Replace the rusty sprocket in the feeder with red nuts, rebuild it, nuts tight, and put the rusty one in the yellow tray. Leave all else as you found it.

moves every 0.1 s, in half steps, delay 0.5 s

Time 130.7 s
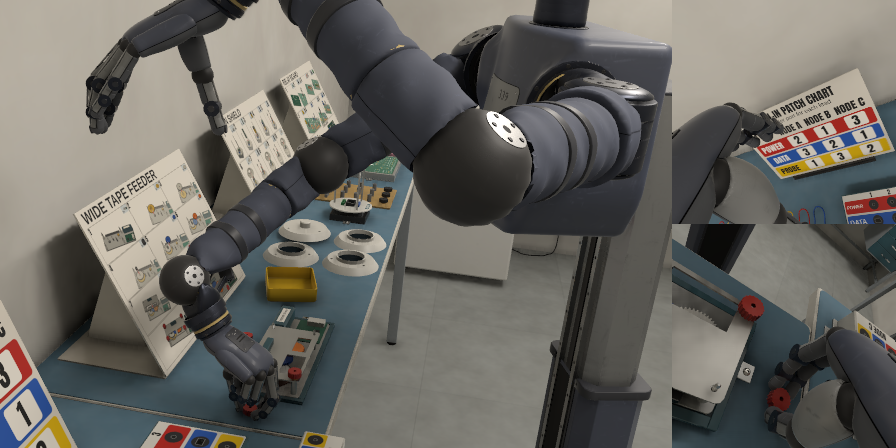C520 R478669507500600500595500469013t515533624i523561624m506561625r490543556l478542551e499590566 L458547451500600500599500511096t515512623i521394624m504394625r487393622l472396602e531541404

R501488502500524500500
R501486502500546500500t500497500m500503500r500498504l500498504
R501482502500566500500i500502500r500499503l500499503
R501478502498582501500t500497500r500498507l501498506e502508603
R501474502498590501500t500498501i500501501r500500504
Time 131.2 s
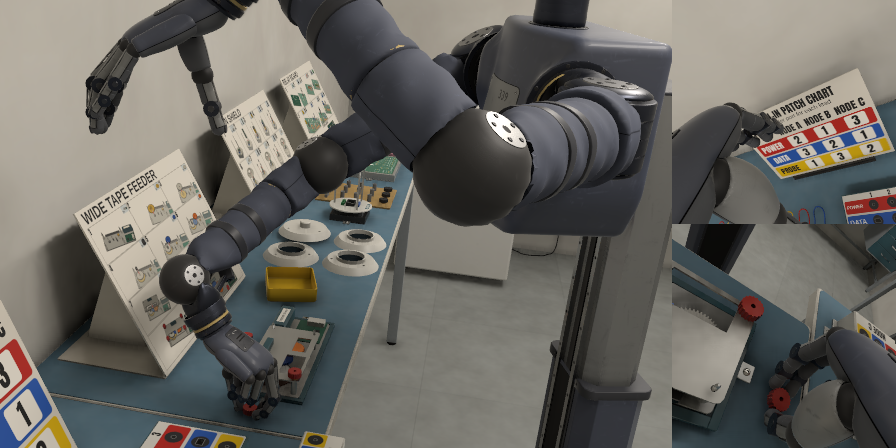C520 R478669507499600500594501465020t515529624i524565625m506565625r490543556l478542551e498590568 L458547450500600500599500511096t515512623i521394624m504394625r487393622l472396602e531541404

R502470501498590499500r500500504l500500503
R504470499498590499500r500500502l500500502e532524576
R506470500499588498500r500500502l500500502e560556558
R512472507500590500500m501501500e580576542
R516476514500592500500i500501500r500499501e583570528
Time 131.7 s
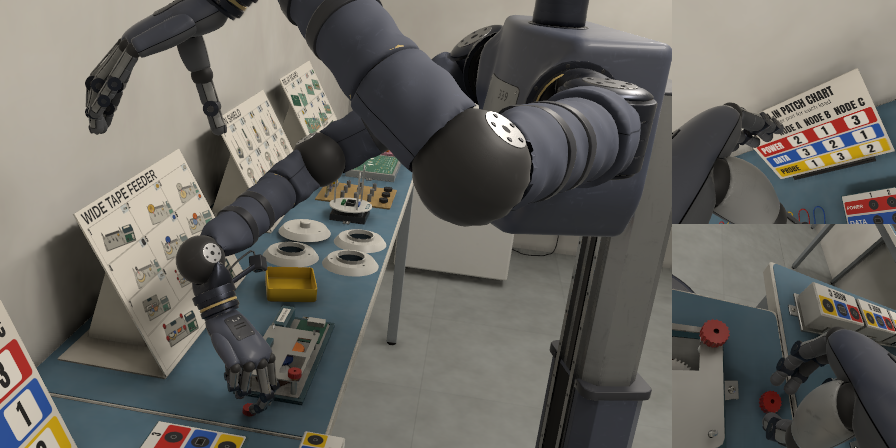C520 R478664507499600501561501421026t515526624i524568625m506568625r490541561l478540555e498592591 L457547450500600500599500511096t515512623i521394624m504394625r487393622l472396602e531541404

R525486522500596500500r500499501l501500501e586564517
R532494526502602499500
R535500528502608499500r500500501
R535500528502610501500r500500501
R534502526502608501500e589554433
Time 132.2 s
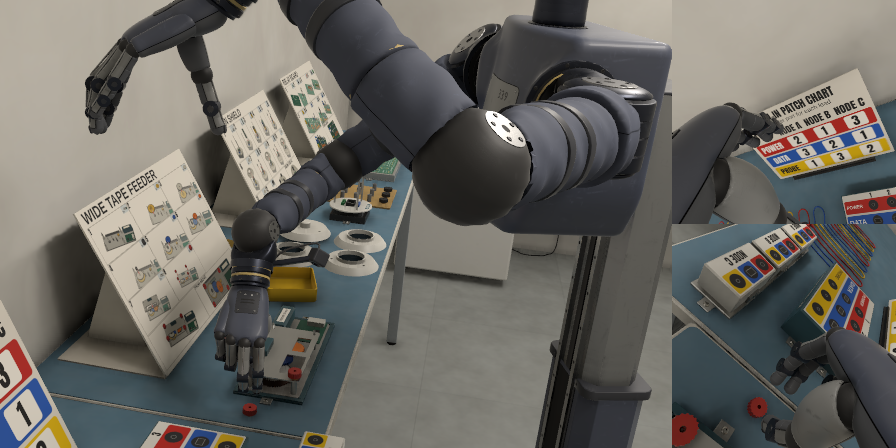C520 R480656508500600500481500402028t515525625i524568626m506568625r490541565l478539559e514605606 L458547450500600500599500511096t515512623i521394624m504394625r487393622l472396602e531541404

R531502522502606499500e564538424
R526506518502600499500e551526417
R523510514504594499500e546518412
R517512510503584497500e538510412
R514514504501576498500e520502424
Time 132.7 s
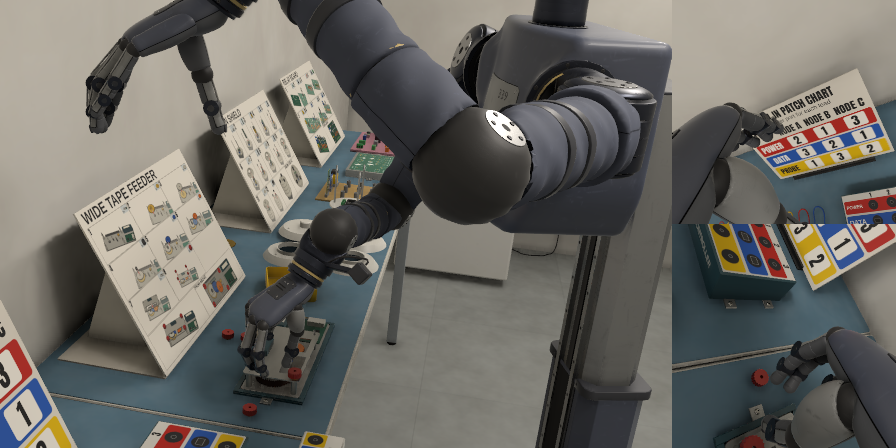C520 R488654516500600499408500461029t515525625i524569626m507569625r490540566l479539560e540622599 L458547451500600500599500511096t515512623i521394624m504394625r487393622l472396602e531541404

R511516501502552499500e501496452
R504516501504526499500e490496480
R502516501501510498500e492498494
R502518501
R501512502
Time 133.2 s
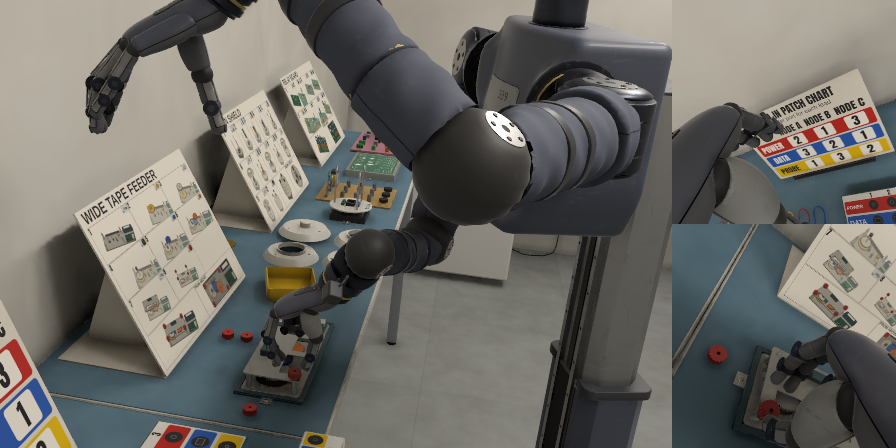C520 R494656520500600499412500547029t515525625i524569626m507569625r490540566l479539560e551626578 L458547450500600500599500511096t515512623i521394624m504394625r487393622l472396602e530541404

hold
hold
hold
R500500500t500503500i500496500m500498500
Rt500506500i500494500m500495500
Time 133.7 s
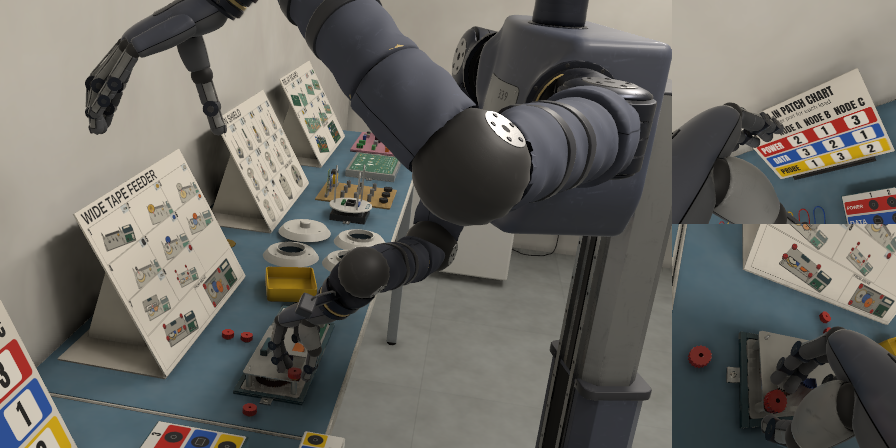C520 R495660520500600500422500563029t515525625i524569626m507569625r490540566l479539560e550626576 L457547451500600500599500511096t515512623i521394624m504394625r487393622l472396602e531541404

Ri500494500
R502500499500498500500t500505500i499495500m500495500
Rt500501499i499498499m499500500
R500500500500496500500t501506498i499496498m499498499r500500499l500500499
R500500500500484500500t501511497i499494498m499496498r500500497l500500497
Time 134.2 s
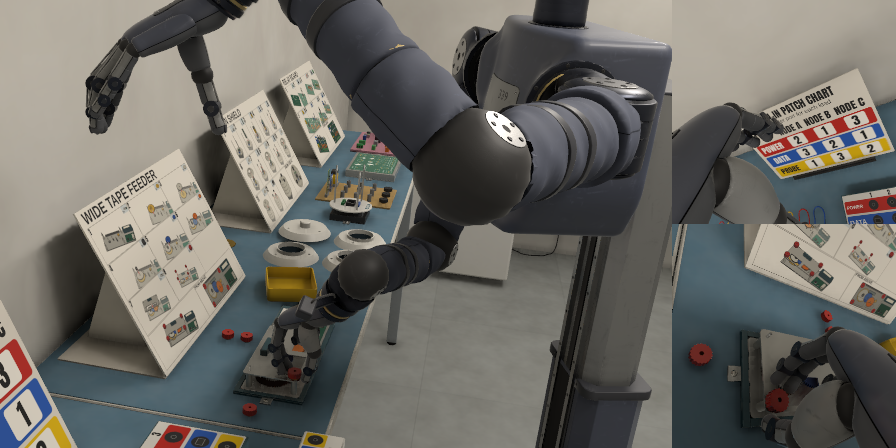C520 R495660520501600500422500563024t515528625i524566626m507567625r490540566l479539560e550626576 L458547451500600500599500511096t515512623i521394624m504394625r487393622l472396602e531541404

R500500500501468502500t501509498i499495499m500497499
R500500500501450502500i499495499r500500497
R501500502500436500500t500510497i499494498m500497499r500500497l501500498
R499500502499420498500t500512496i499492498m500496498l501501498e466486593
R499500502499406498500t500514495i499491497m500495498r500500497l501501498
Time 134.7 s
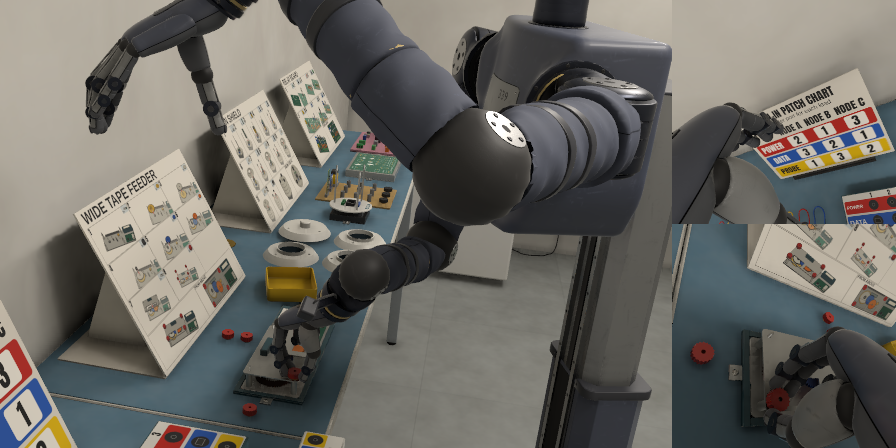C520 R495661520501600500418500558016t515532624i524562625m506563624r490540565l479539559e550626578 L458547450500600500599500511096t515512623i521394624m504394625r487393622l472396602e531541404

R498500501498402501500t500516494i499491497m500494497r500500497l500500498
R500500500498400501500t501518493i499490496m500493497l500500498e440450598
R501500502499400498500r500501497l500500498 L500500500
R500498500499400498500t501519494i498490497m500492497l500501498
R500498500498400499500t501518494
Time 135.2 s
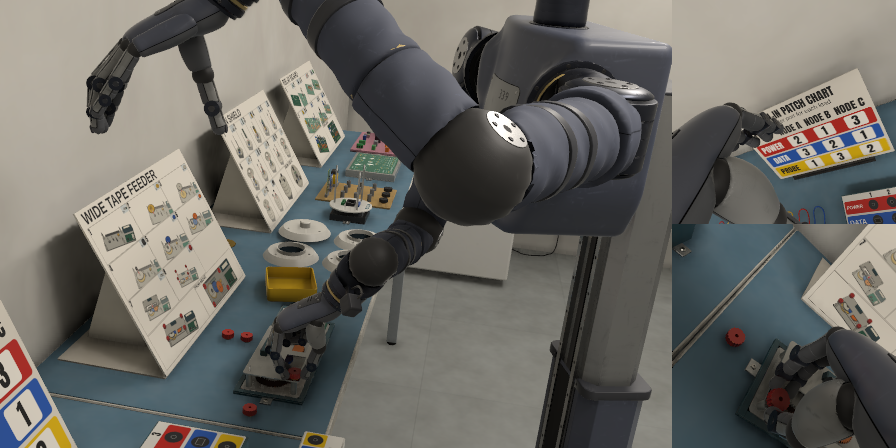C520 R495661520500600501400500495014t516533624i523562625m506562624r490540561l479540555e543623598 L458547450500600500599500511096t515512623i521394624m504394625r487393622l472396602e531541404

R500500500498402499500
R498500501499408498500r499501499l500501499
R498500501499414498500
R498500499499416498500
R498500499499418498500
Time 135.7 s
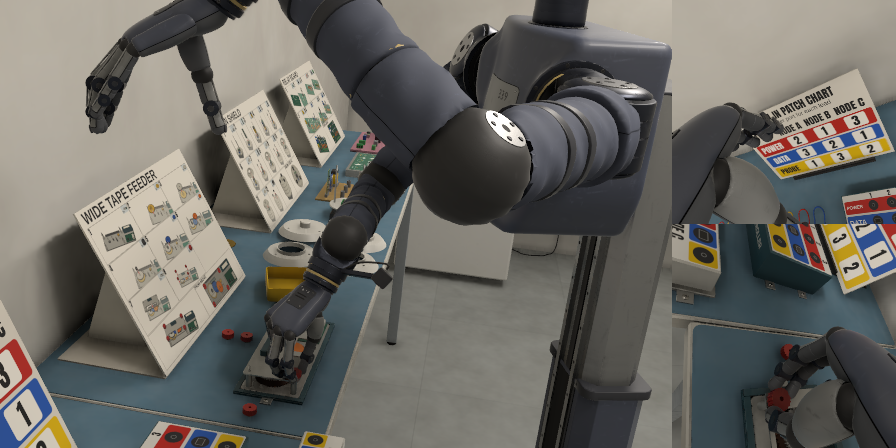C520 R495661521499600501446500416013t515533624i524561625m506562624r491541557l479541552e525607619 L457547451500600500599500511096t515512623i521394624m504394625r487393622l472396602e531541404

R498500499500416500500
R499500498500408500500
R499500498499402498500
R499500498499398498500
R499500498500398500500t502516495i499492497m500494497r500501499
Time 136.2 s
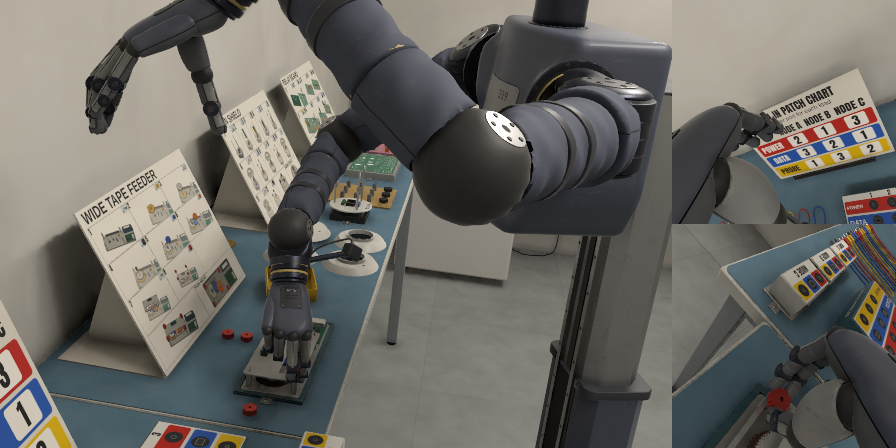C520 R495661521500600500525500403013t515533624i524561625m506562624r490542556l478542551e505589616 L458547450500600500599500511096t515512623i521394624m504394625r487393622l472396602e531541404

R501500498502400499500t502517494i499491497m500493497e472482402
R501500498502400501500t502518494
R501500498501400502500i498491497
R502500499502400499500m500492497
R502500499502398501500e497480422
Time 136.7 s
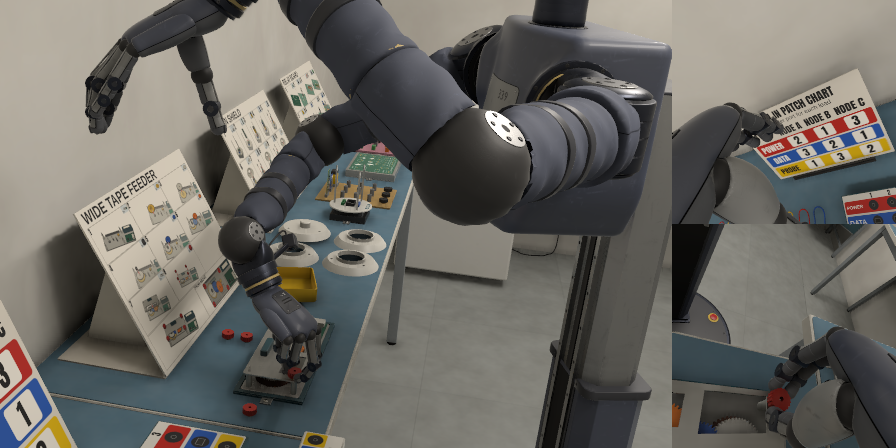C520 R494661521500600499592500461013t515533624i524561625m506562624r490542556l478542551e496588596 L457547451500600500599500511096t515512623i521394624m504394625r487393622l472396602e531541404

R502498499502410501500
R502500499502450501500
R502500499500484500500
Rt500517494i499491497m499494497
Rt500516494i499492497
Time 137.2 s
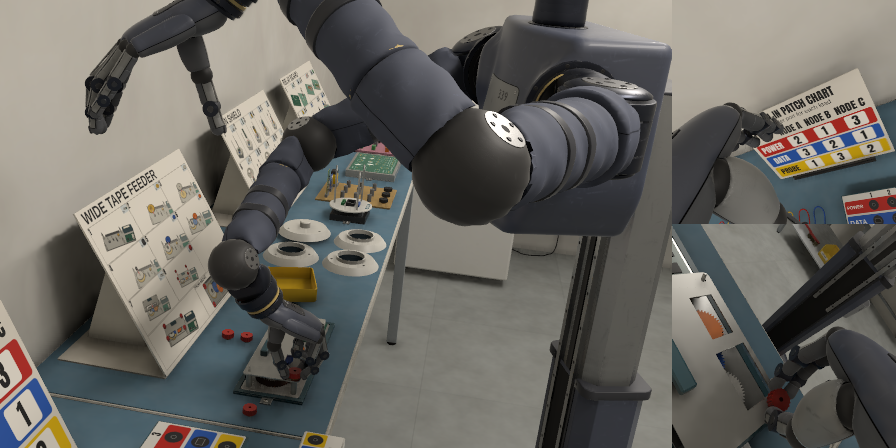C520 R494661520500600499586500552013t515533624i524561625m506561624r490543556l478542551e493582573 L457547450500600500599500511096t515512623i521394624m504394625r487393622l472396602e531541404

Rt500511497i499495499m500496499
R502500499502502501500t500503500i499499500m501499500
R502500499500510500500t500499500i499501500m501501500
R501500502500526500500t500498500i500502500m500502500
R501500502500546500500t500497500i500503500m500503500
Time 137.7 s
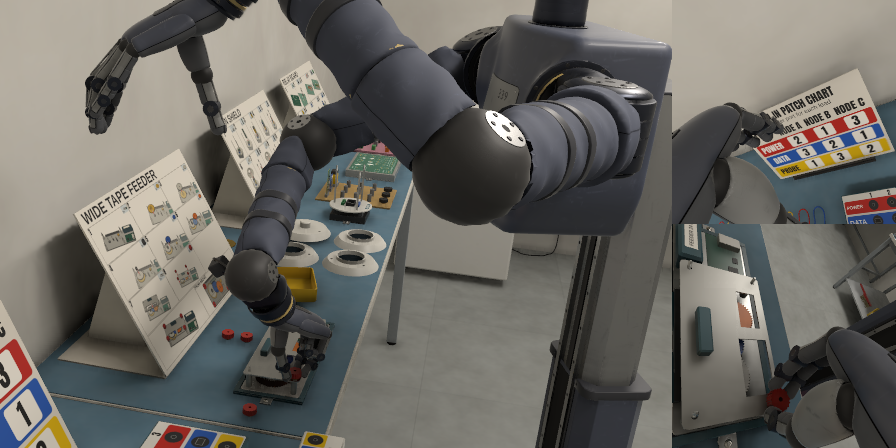C520 R494661520500600499572500570013t515533624i524560625m506561624r490543556l478542551e493581569 L457547451500600500599500511096t515512623i521394624m504394625r487393622l472396602e531541404

R500500500500568500500t501497500i500504500m500504500e500510544
R499500502500586500500m500502500
R499500502500598500500t500498500r500499502l500499501
R501500502498604501500i500501500r500498503l500500503e512516592
R501500502498606501500
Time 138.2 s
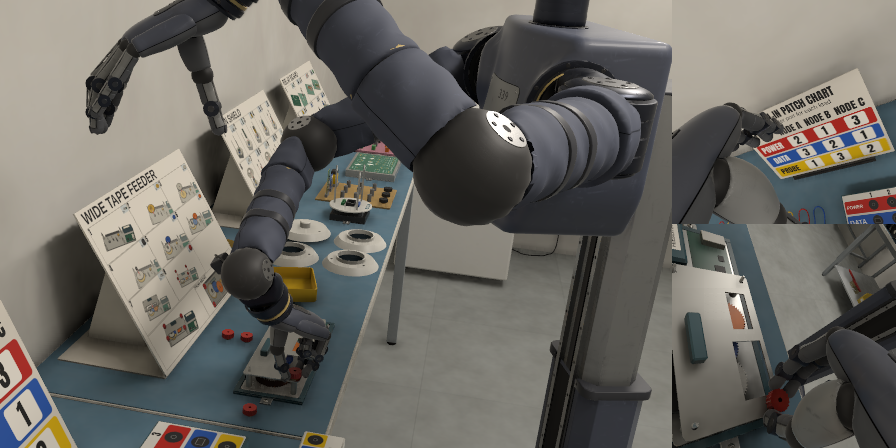C520 R495660520500600500584500554019t515530624i524563626m507564624r490543556l478542551e493583573 L458547450500600500599500511096t515512623i521394624m504394625r487393622l472396602e531541404

R501500502498606501500l500500502
R501500502500606500500m500501501r500500502l500500502e530508598
R501500502500604500500r500498503l501498503
R502500501498600501500t500499500r500500506l501498503
R504498499498596501500m500501500l500499502e556532567
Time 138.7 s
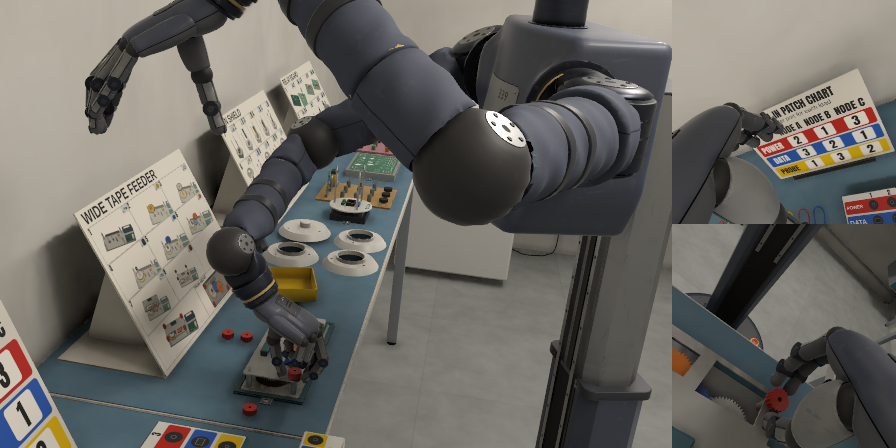C520 R494661520500600500594500466024t515527624i524567625m507566624r490541558l478542553e496587594 L457547451500600500599500511096t515512623i521394624m504394625r487393622l472396602e531541404

R504498499498592501500i500501500l500500502
R502500501501588502500r500500502e564550534
R502500499501588502500
R501502498501596502500l501500501
R499500498501602502500
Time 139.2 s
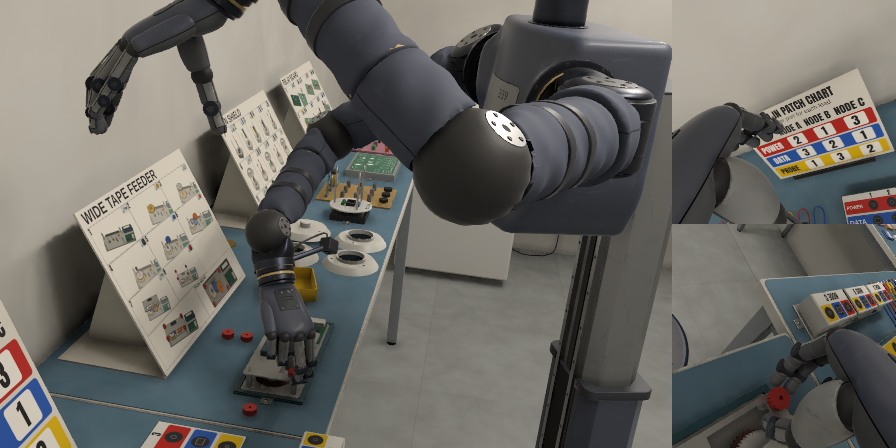C520 R495661521501600501525500403025t515527624i524567625m507567625r490540564l478540557e506591616 L457547450500600500599500511096t515512623i521394624m504394625r487393622l472396602e531541404

R499500498501604502500
R499500498501606502500l500499501
R499500498502608501500
R501500498502608501500e568554394
R502500499502608501500
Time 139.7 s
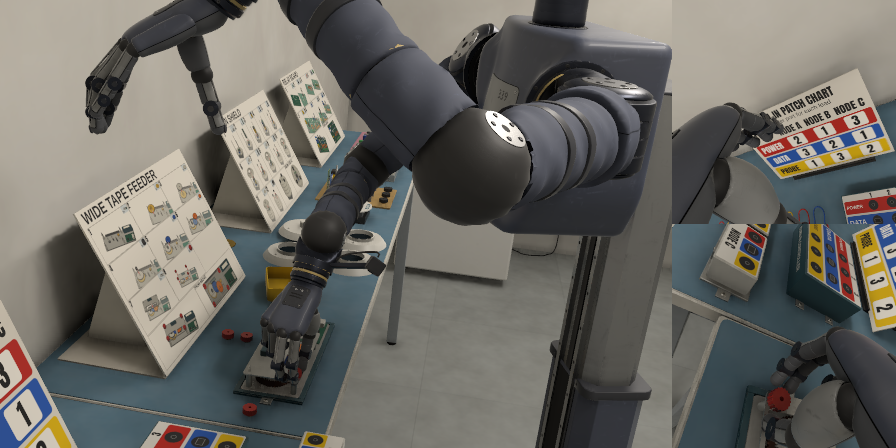C520 R495661521501600500441501420026t515526624i524568625m507568625r490540566l479540559e526608619 L457547451500600500599500511096t515512623i521394624m504394625r487393622l472396602e531541404

R502500499502608501500
R501500498504608499500e533512374
R503500497504586499500e506500403
R501498498502544501500
R500498500502512499500
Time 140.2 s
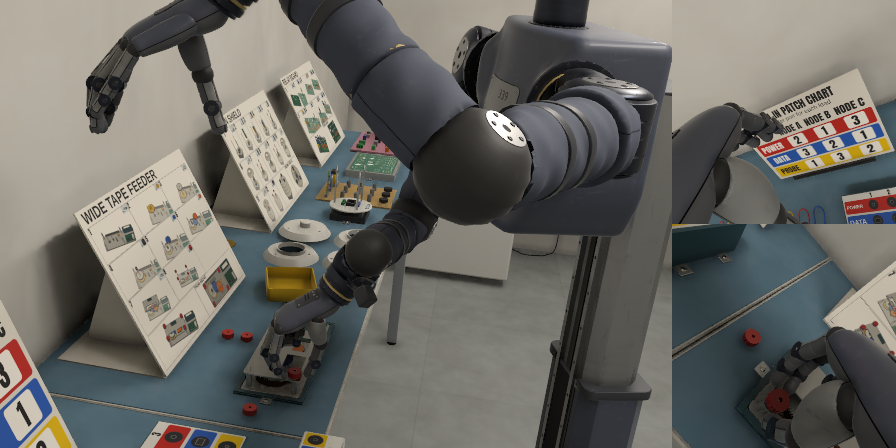C520 R495661520500600499400501508026t515526624i524568625m507568625r490540566l478539560e547625595 L458547450500600500599500511096t515512623i521394624m504394625r487393622l472396602e531541404

hold
hold
Rt500505500i500495500m500495500
R499500498500496500500
R500500500500488500500t500505500i500495500m500495500
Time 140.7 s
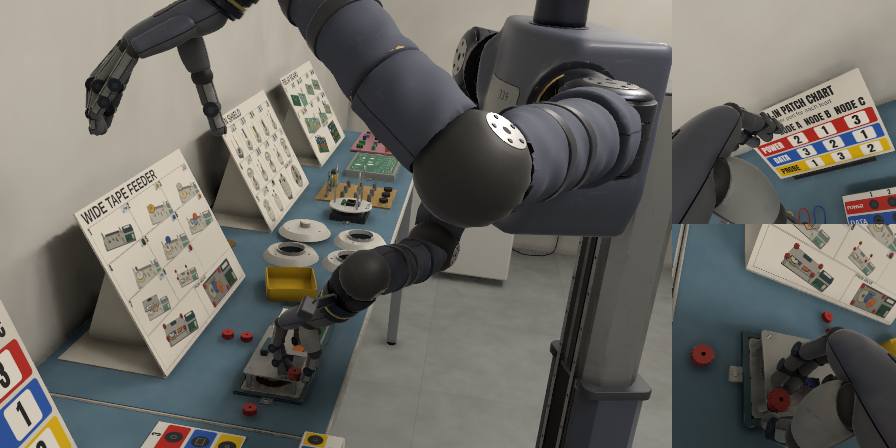C520 R495660520500600500422500563026t515526624i524567625m507568625r490540566l478539560e551626575 L457547450500600500599500511096t515512623i521394624m504394625r487393622l472396602e531541404

R501500502500474500500t499500500i500499500m500499500
R501500502500450500500t500505499i499497499m500498499r500500499l501500499e483498559
R501500502500426500500t501511497i499495498m499495498r500500497l501500497
R501500502500408500500t501514495i499493497m499494497
R500500500498396501500t501515495i499493498m499493497r500500497l501500497e454472615
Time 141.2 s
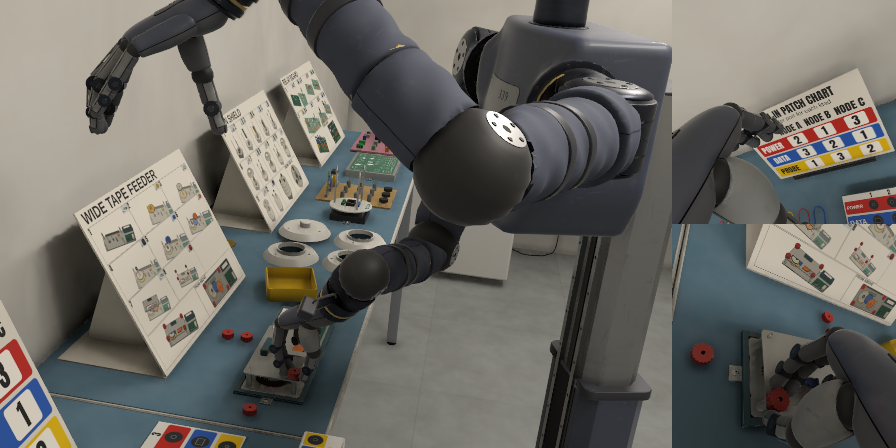C520 R495660520500600500420500560018t515531624i524563626m507563625r490540566l478539560e551626577 L458547450500600500599500511096t515512623i521394624m504394625r487393622l472396602e531541404

R498500501498392501500t500516494i499492497m500493497r500500497l501500497
R499498502499390498500t500517494i499491497m500492497
R498498501499390498500r500500497l500500498e421428589
R500500500498390499500t500518494i498490497r500500497l500500498
R500500500498396499500
